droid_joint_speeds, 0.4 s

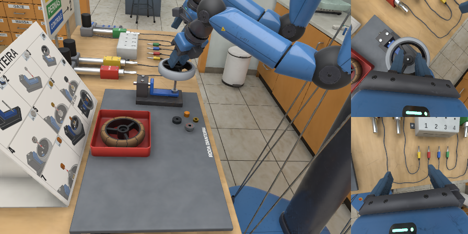R joints 29 1 112 0 -86 142, 474 -431 162, 40 -22 -89, 10 -96 28, 94. L joints -38 17 89 12 -76 159, 501 -165 160, 27 -46 -85, -86 -51 0, 33. Torso joints 830. Camera 617 651 532, -13 -80 -59, -99 9 10

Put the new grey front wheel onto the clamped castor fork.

[0.00, 0.00, 0.00, 0.00, 0.00, 0.00, 0.00, 0.00, -0.02, -0.12, 0.01, 0.14, -0.03, 1.00, 0.000]
